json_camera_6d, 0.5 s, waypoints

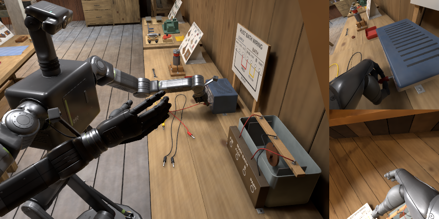R -50 -23 618, 49 -56 67, 75 -12 -65, 96, tips 15 -12 123, 21 106 124, 4 106 125, -13 107 122, -28 104 102. L 252 -26 1482, 41 82 41, 14 39 -91, 2, tips 19 -34 107, 18 -56 108, 7 -46 62, -10 -43 56, -22 -42 51. Base. Camera 840, -3 -84 -55
{"right": {"position": [-0.050, -0.023, 0.618], "rotation": [-0.443, -0.818, -0.365, 0.752, -0.118, -0.648], "gripper": 0.096, "thumb": [0.015, -0.012, 0.123], "index": [0.021, 0.106, 0.124], "middle": [0.004, 0.106, 0.125], "ring": [-0.013, 0.107, 0.122], "little": [-0.028, 0.104, 0.102]}, "left": {"position": [0.252, -0.026, 1.482], "rotation": [0.903, -0.427, -0.046, 0.138, 0.390, -0.910], "gripper": 0.002, "thumb": [0.019, -0.034, 0.107], "index": [0.018, -0.056, 0.108], "middle": [0.007, -0.046, 0.062], "ring": [-0.010, -0.043, 0.056], "little": [-0.022, -0.042, 0.051]}, "base": [0.000, 0.000, 0.000]}

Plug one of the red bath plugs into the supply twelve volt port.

{"right": {"position": [-0.051, -0.023, 0.617], "rotation": [-0.442, -0.817, -0.370, 0.752, -0.113, -0.649], "gripper": 0.096, "thumb": [0.015, -0.012, 0.123], "index": [0.021, 0.106, 0.124], "middle": [0.004, 0.106, 0.125], "ring": [-0.013, 0.107, 0.122], "little": [-0.028, 0.104, 0.102]}, "left": {"position": [0.265, -0.027, 1.482], "rotation": [0.906, -0.419, -0.055, 0.125, 0.390, -0.912], "gripper": 0.000, "thumb": [0.021, -0.053, 0.095], "index": [0.023, -0.038, 0.096], "middle": [0.007, -0.046, 0.062], "ring": [-0.011, -0.043, 0.056], "little": [-0.021, -0.041, 0.051]}, "base": [0.000, 0.000, -0.001]}
